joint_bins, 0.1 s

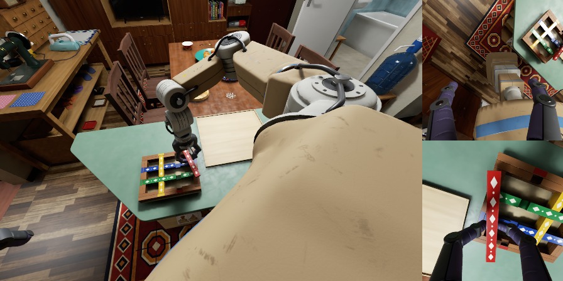R joints 84 42 -106 111 -74 -11 95, 327 -284 74, -1 -1 -100, 46 89 -1, 14, tips 0 -16 145, 0 14 146. L joints 146 18 -102 117 -68 49 -76, 275 134 397, 0 0 -100, 0 -100 0, 126, tips 0 75 146, 0 -74 147. Torso joints 563. Base. Head -55 52. Camera 61 -63 625, 35 -51 -79, -82 -57 0

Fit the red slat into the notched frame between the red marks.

131 115 123 119 133 132 148 1 128 128 128 128 128 128 128 128 128 128 128 128 128 255 128 128 128 128 128 128 128 128 128 128 128 128
